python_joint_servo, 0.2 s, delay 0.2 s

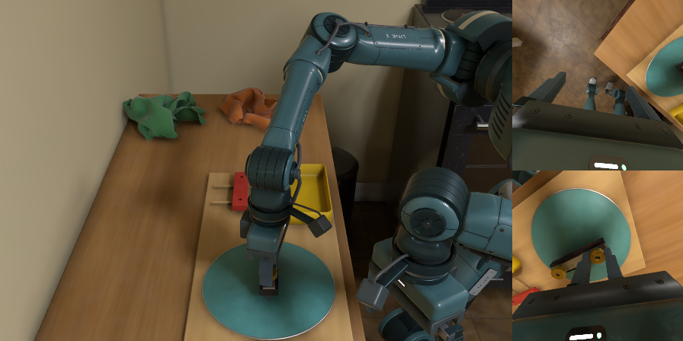R joints 103 14 -120 67 -67 71 87, 565 -93 89, 1 0 -100, 65 76 1, 25. L joints 98 36 -89 86 -84 97 -129, 514 174 193, 0 0 -100, 0 -100 0, 110. Torso joints 349. Base. Camera 874 495 752, -36 -74 -57, -90 44 -1
right.servo_j([1.806, 0.241, -2.100, 1.173, -1.168, 1.236, 1.517])
right.gripper.move(0.025)
left.servo_j([1.718, 0.621, -1.545, 1.502, -1.458, 1.689, -2.251])
left.gripper.move(0.110)
torso.move(0.349)
base.move(0.000, 0.000, 0.000)

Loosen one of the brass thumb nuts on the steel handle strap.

right.servo_j([1.769, 0.260, -2.025, 1.174, -1.235, 1.284, 0.551])
right.gripper.move(0.019)
left.servo_j([1.719, 0.621, -1.545, 1.503, -1.457, 1.691, -2.251])
torso.move(0.348)
